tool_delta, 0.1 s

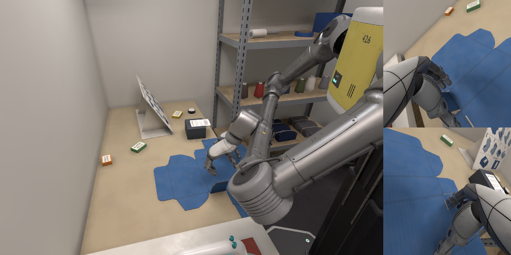R 174 660 843, 10 99 -7, -83 12 55, 104, tips 9 -10 133, 25 113 135, 7 109 136, -11 113 131. L 115 590 664, 18 98 2, 98 -18 7, 72, tips 9 11 133, 24 -78 136, 6 -78 135, -12 -78 131. Base. Camera 700, 0 51 86, 100 0 0

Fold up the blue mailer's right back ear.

R492543481503500507500t500500500i500500500m499503500r500500500 L491521501503498519495t502487501i500493500m500493501r500493500 B500500500
